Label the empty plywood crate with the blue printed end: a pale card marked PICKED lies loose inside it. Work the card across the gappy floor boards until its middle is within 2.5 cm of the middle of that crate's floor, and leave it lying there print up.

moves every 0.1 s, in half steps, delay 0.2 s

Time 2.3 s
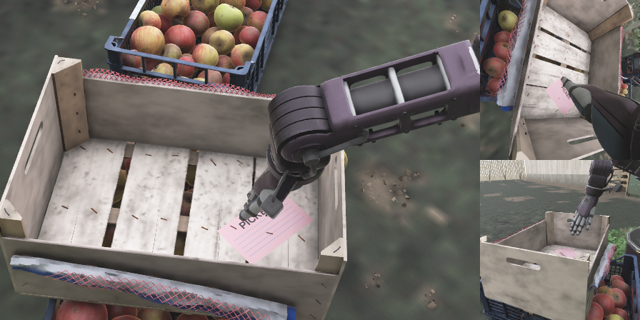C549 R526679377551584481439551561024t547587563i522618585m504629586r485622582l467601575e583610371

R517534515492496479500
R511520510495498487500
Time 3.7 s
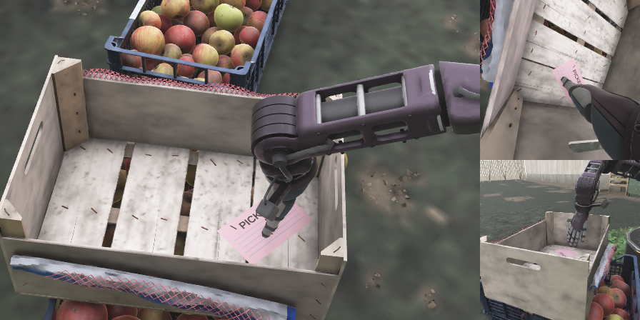C549 R534690382570568477450569552024t547587563i522618585m504629586r485622582l467601575e577620370

R496512500502502501500
R485506508505504504500m500498502
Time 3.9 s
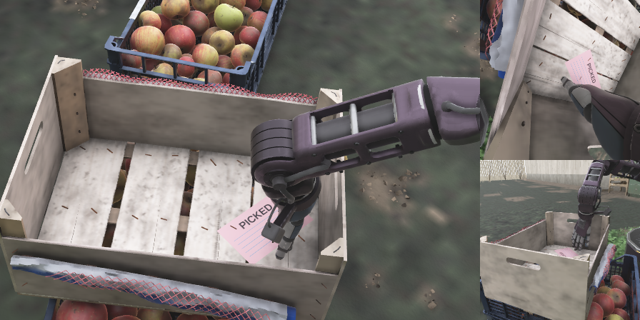C549 R538696378576561476455575549024t547587563i522618585m504629586r485622582l467601575e575622370

R474506517506508507500m500501498
R465508523507510510500
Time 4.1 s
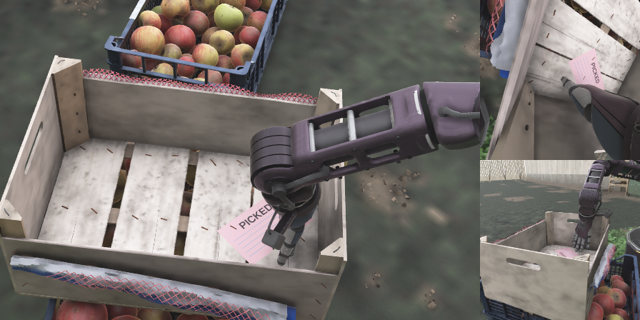C549 R538697378576561476455575549023t547587563i522618585m503628587r485622582l467601575e575622370

R459508527507512512500m501505494
R457508526507512514500
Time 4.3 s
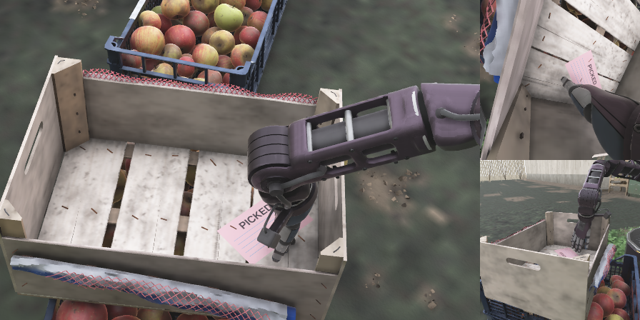C549 R536697379574563476455573551021t547587563i522618585m503624591r485622582l467601574e574623369

R460506523506510511500m502505494
R467504518505508509500m503505494
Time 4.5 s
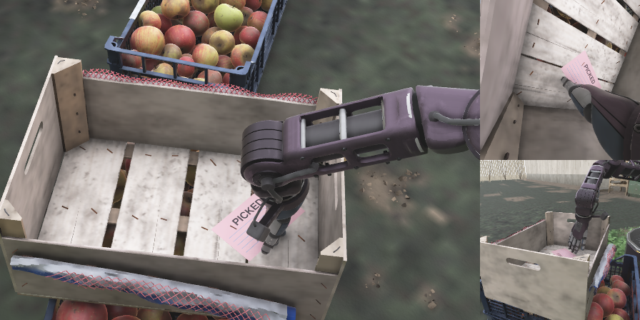C549 R532698382571566475454570555022t547587563i522618585m502625590r485622582l467601574e572625368

R480490510504504506500
R494478504503504504500m503503497
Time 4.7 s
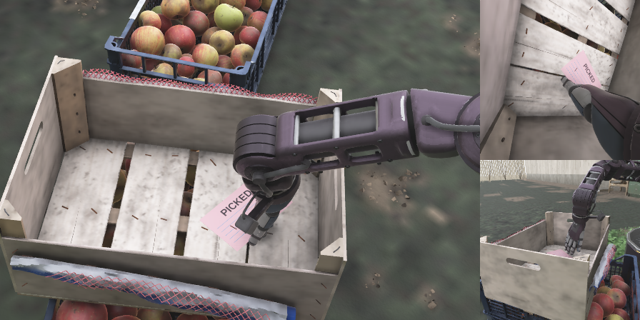C549 R528698384567570474453566558022t547587563i522618585m502626588r485622582l467601574e571627367

R503476504504510506500
R506486507504520511500m499499502
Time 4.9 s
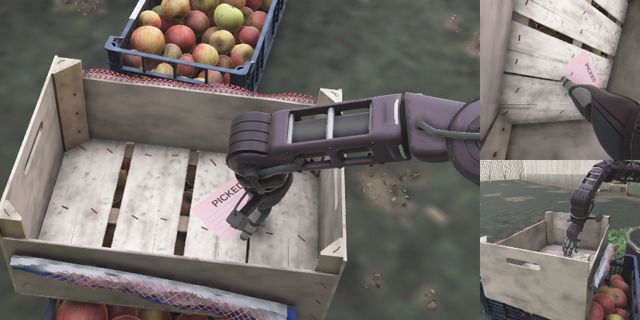C549 R525698386565572474453565560024t547587563i522618585m504630584r485622582l467601574e569628366

R506494511506528516500
R507500514508532517500m499498502
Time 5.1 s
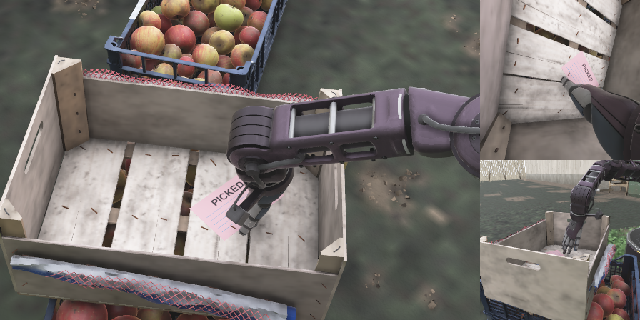C549 R525696386563573473453563562025t547587563i522618585m505631583r485622582l467601574e570626367

R506502516509534519500
R506504516509536519500
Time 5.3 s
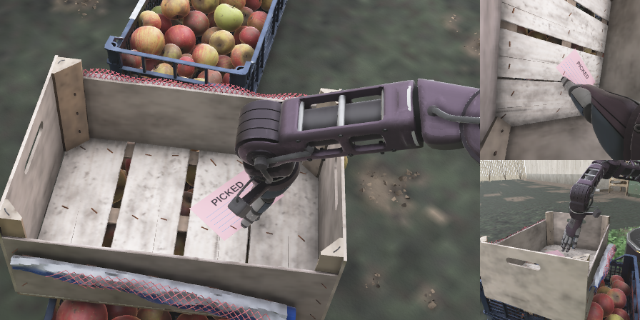C549 R526696387557576469456560567024t547587563i522618585m504630584r485622582l467601574e573625369

R503504517509536519500l500502498e528496520
R502506519509534518500e529500518
